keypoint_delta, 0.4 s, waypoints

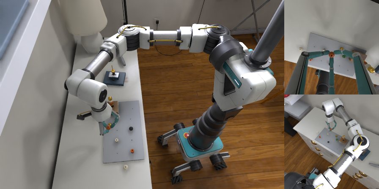R -169 775 335, -1 100 0, 12 0 99, 16, tips 0 -14 198, 12 7 199, -13 7 199. Camera 1689, -1 83 56, 100 1 0

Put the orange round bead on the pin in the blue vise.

R493439645503501517499500488t500510497i488493495m513492494
